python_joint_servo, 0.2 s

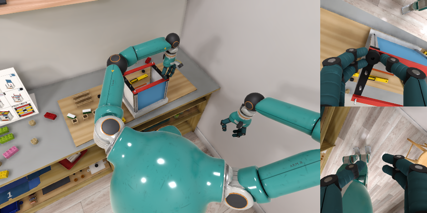R joints -18 139 36 130 127 -63 145, 298 -242 265, 3 1 -100, -6 -100 -1, 31, tips 0 -25 145, 12 23 147, -12 23 147. L joints 97 46 -69 71 -84 98 -154, 548 156 264, 0 0 -100, -94 35 0, 20, tips 0 19 145, 12 -18 147, -12 -18 146. Torso joints 487. Base. Camera -240 -3 1001, 59 13 -79, 32 -94 8
right.servo_j([-0.309, 2.427, 0.628, 2.262, 2.224, -1.093, 2.535])
right.gripper.move(0.031)
right.move_thumb(0.000, -0.025, 0.145)
right.move_index(0.012, 0.023, 0.147)
right.move_middle(-0.012, 0.023, 0.147)
left.servo_j([1.695, 0.806, -1.201, 1.242, -1.468, 1.718, -2.687])
left.gripper.move(0.020)
left.move_thumb(0.000, 0.019, 0.145)
left.move_index(0.012, -0.018, 0.147)
left.move_middle(-0.012, -0.018, 0.146)
torso.move(0.487)
base.move(0.000, 0.000, 0.000)

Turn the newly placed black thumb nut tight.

right.servo_j([-0.311, 2.429, 0.628, 2.261, 2.225, -1.092, 2.534])
right.gripper.move(0.030)
right.move_thumb(0.000, -0.024, 0.145)
right.move_index(0.012, 0.023, 0.146)
right.move_middle(-0.012, 0.023, 0.146)
left.servo_j([1.710, 0.807, -1.213, 1.235, -1.455, 1.718, -2.201])
left.gripper.move(0.026)
left.move_thumb(0.000, 0.022, 0.145)
left.move_index(0.012, -0.021, 0.146)
left.move_middle(-0.012, -0.021, 0.146)
